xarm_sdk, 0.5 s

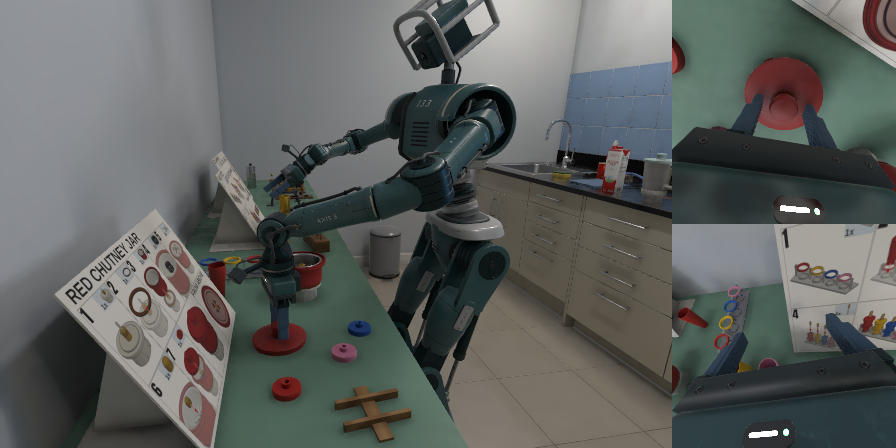R 535 -239 204, 81 13 -57, 15 -99 -1, 110. L 539 362 34, 0 1 -100, 19 -98 0, 56. Base. Camera 557 1110 463, -18 -95 -27, -98 18 0
right.set_servo_cartesian([535.2, -238.7, 204.0, -178.8, -55.3, 7.5])
right.set_gripper_position(848)
left.set_servo_cartesian([539.0, 362.4, 34.5, -179.8, -0.3, 10.8])
left.set_gripper_position(433)
base.move(0.0, 0.0, 0.0)

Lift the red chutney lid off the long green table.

left.set_servo_cartesian([539.2, 362.7, 30.2, -179.6, 0.2, 10.8])
left.set_gripper_position(170)
base.move(0.0, 0.1, 0.0)
